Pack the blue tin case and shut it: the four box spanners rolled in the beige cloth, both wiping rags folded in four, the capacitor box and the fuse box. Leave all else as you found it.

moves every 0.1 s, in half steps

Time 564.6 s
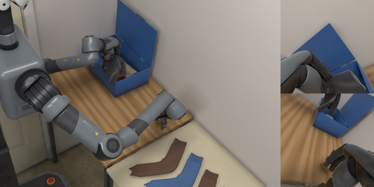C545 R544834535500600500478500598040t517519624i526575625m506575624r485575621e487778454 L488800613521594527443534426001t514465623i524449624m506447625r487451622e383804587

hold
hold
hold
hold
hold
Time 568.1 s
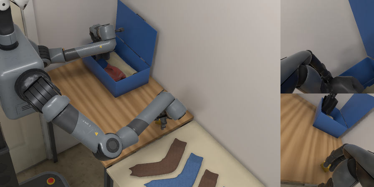C545 R544834535500600500478500598040t517519624i526575625m506575624r485575621e487778454 L463816666495595530555528421000t513465624i524450625m506447625r487451622e399796596

L490512510i499517492
L497502504500498500500
hold
hold
hold
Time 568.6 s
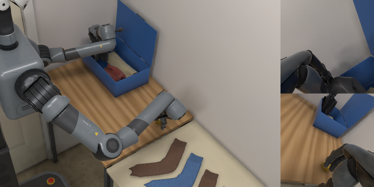C545 R544834535500600500478500598040t517519624i526575625m506575624r485575621e487778454 L462817668493595529557527422000t512465624i524450625m506447625r487451622e399795596

hold
hold
hold
hold
hold
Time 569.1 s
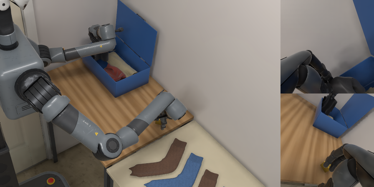C545 R544834535500600500478500598040t517519624i526575625m506575624r485575621e487778454 L462817668493595529557527422000t512465624i524450625m506447625r487451622e399795596

hold
hold
hold
hold
hold
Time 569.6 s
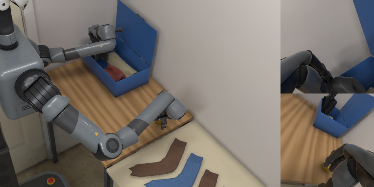C545 R544834535500600500478500598040t517519624i526575625m506575624r485575621e487778454 L462817668493595529557527422000t512465624i524450625m506447625r487451622e399795596

hold
hold
hold
hold
hold
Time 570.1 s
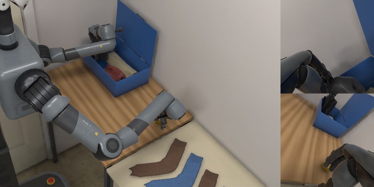C545 R544834535500600500478500598040t517519624i526575625m506575624r485575621e487778454 L462817668493595529557527422000t512465624i524450625m506447625r487451622e399795596

hold
hold
hold
hold
hold
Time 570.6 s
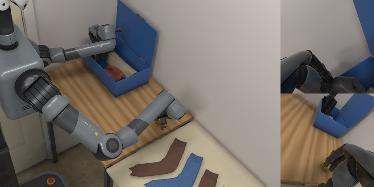C545 R544834535500600500478500598040t517519624i526575625m506575624r485575621e487778454 L462817668493595529557527422000t512465624i524450625m506447625r487451622e399795596

L497504504504500503500
L495508507507500505500
L490512508511500508500
L490514510513500508500
L490518510513500508500
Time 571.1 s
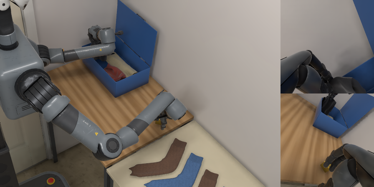C545 R544834535500600500478500598040t517519624i526575625m506575624r485575621e487778454 L460820670488593536555536425000t512465624i524450625m506447625r487451622e398796597

L490520508513500508500
L493524507511500508500
L495524507509500506500
L495526503507500505500
L496526501505500505500
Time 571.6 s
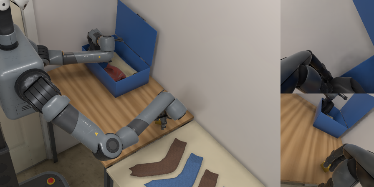C545 R544834535500600500478500598040t517519624i526575625m506575624r485575621e487778454 L458826672482588545552547429000t512465624i524450625m506447625r487451622e397796597

L498526500
L500524498500500502500
L502520498
L502516498
L500510498500498500500
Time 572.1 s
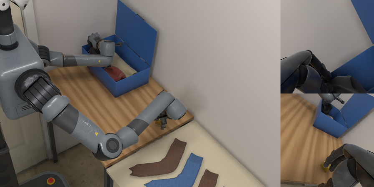C545 R544834535500600500478500598040t517519624i526575625m506575624r485575621e487778454 L458832672481587545551548429000t512465624i524450625m506447625r487451622e398796596

hold
hold
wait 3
L503500496498500502500
L508500491
L513500484
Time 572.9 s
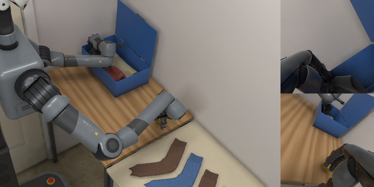C545 R544834535500600500478500598040t517519624i526575625m506575624r485575621e487778454 L459833671480587544552548429000t512465624i524450625m506447625r487451622e399795596

L516500478
L516500478500498502500
L516500478
L514502478
L514502478498500502500
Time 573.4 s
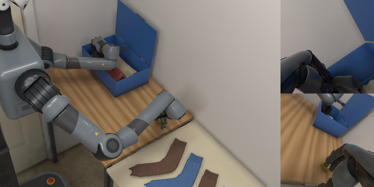C545 R544834535500600500478500598040t517519624i526575625m506575624r485575621e487778454 L463833665479587544552549430000t512465624i524450625m506447625r487451622e403795593

L516502478498498502500
L516502478
L516506478500500502500
L514506480
L514506480
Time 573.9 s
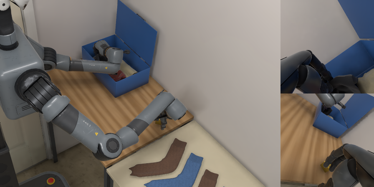C545 R544834535500600500478500598040t517519624i526575625m506575624r485575621e487778454 L467834659477587543551549429000t512465624i524450625m506447625r487451622e407794591

L514508480498498500500
L514510480498498502500
L514510480
L513506482
L508504487
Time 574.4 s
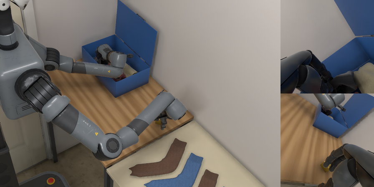C545 R544834535500600500478500598040t517519624i526575625m506575624r485575621e487778454 L471836654476587542552548429000t512465624i524450625m506447625r487451622e411792588

L503504494
hold
hold
hold
L502504498498500500500
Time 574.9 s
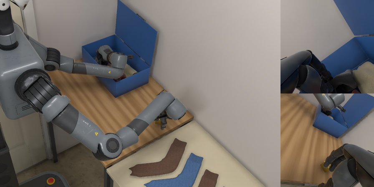C545 R544834535500600500478500598040t517519624i526575625m506575624r485575621e487778454 L472837653476587542552548429000t512465624i524450625m506447625r487451622e412792587

L503508494496498499500
L504512491494498497500
L506516489492500497500
L506520489492500497500
L506518489491498494500
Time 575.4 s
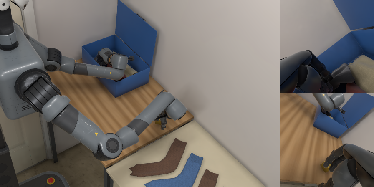C545 R544834535500600500478500598040t517519624i526575625m506575624r485575621e487778454 L473842650478591536553542427000t512465624i524450625m506447625r487451622e414791586

L506518491489498494500
L506518491487500492500
L504520491487500492500
L503518492487500492500
L505514495487500492500
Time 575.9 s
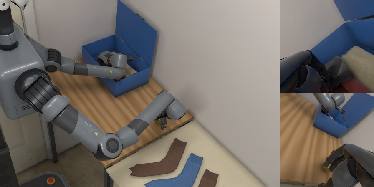C545 R544834535500600500478500598040t517519624i526575625m506575624r485575621e487778454 L475847648485596525556529423000t512465624i524450625m506447625r487451622e414791585

L503510494491500494500
L501506496
hold
hold
L502502500496498499500
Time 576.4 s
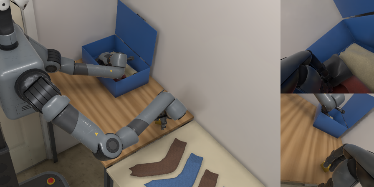C545 R544834535500600500478500598040t517519624i526575625m506575624r485575621e487778454 L475848647486597522557526422000t512465624i524450625m506447625r487451622e413791585

L502504498494498497500
L505506497495500495500
L505508495493500495500
L505508493491500494500
L505508495491500496500
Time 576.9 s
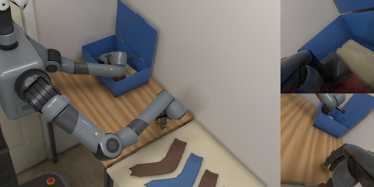C545 R544834535500600500478500598040t517519624i526575625m506575624r485575621e487778454 L477850645490598515558518421000t512465624i524450625m506447625r487451622e414791584

L503506496492500497500
L503504496494500497500
L501504496496500497500
hold
L500502500
hold
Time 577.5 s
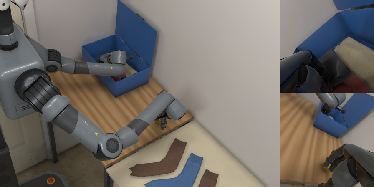C545 R544834535500600500478500598040t517519624i526575625m506575624r485575621e487778454 L477851645492599511558514420000t512465624i524450625m506447625r487451622e414791584

hold
Li499516493r500501499
L500498498498500500500t506479492i499507496m500503497r500495500
L503498496t505498498i501491500m500491499r499488500e497500506
L503500496498500498500t504512500i502481500m500484500r498477501
L503498496496500497500t504516500i502481500m500487499r498482500
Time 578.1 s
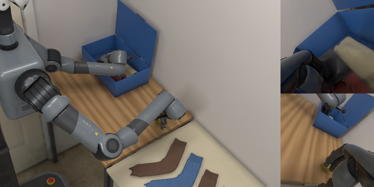C545 R544834535500600500478500598040t517519624i526575625m506575624r485575621e487778454 L478851644493599510559512420015t516469623i525439625m506436624r486435622e413791585

L503498496496500497500i502483500m500487500r499490499
L503498496496500497500t500506500i501492500m500494500r500496499
L503498496i500498500
L503498496496500497500
L503498496
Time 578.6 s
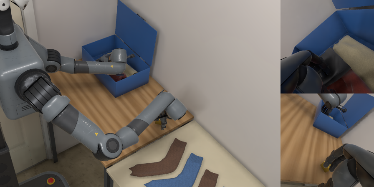C545 R544834535500600500478500598040t517519624i526575625m506575624r485575621e487778454 L479850643495600506559508419035t517479623i526428625m506428624r485428621e413792585

L503500496498500498500
L503500496
hold
hold
hold
L500488500
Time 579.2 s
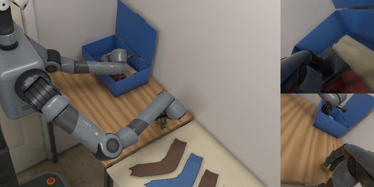C545 R544834535500600500478500598040t517519624i526575625m506575624r485575621e487778454 L479850642496600506559507419034t517479623i526428625m506428624r485428621e413792584

L500476500
L498466502500500498500
L498460502
L500456500502500498500
L502454500503500496500
